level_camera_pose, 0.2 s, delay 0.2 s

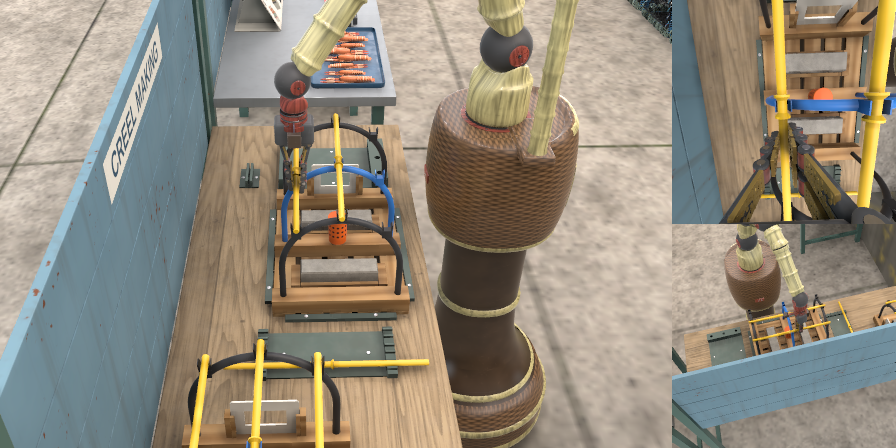R -89 1049 1518, 1 100 0, 100 -1 4, 12. Base. Camera 1324, 1 61 79, 100 -1 0
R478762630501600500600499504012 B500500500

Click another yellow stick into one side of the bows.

R478766630500600500600500504001
